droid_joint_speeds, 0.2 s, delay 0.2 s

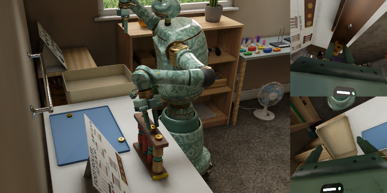R joints 143 31 -82 110 -93 129 -140, 351 -102 411, 1 0 -100, -1 100 0, 110. L joints 93 102 -73 99 119 -132 155, 315 670 213, -16 38 -91, -92 -38 0, 28. Torso joints 234. Base. Camera 522 1743 933, -14 -87 -47, -99 16 1

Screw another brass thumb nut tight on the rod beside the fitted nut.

[0.00, -0.01, 0.00, -0.01, 0.00, 0.00, 0.00, 0.00, 0.00, 0.00, -0.01, -0.02, -0.02, 0.02, -0.02, 1.00, 0.000, 0.000, 0.000, 0.00]
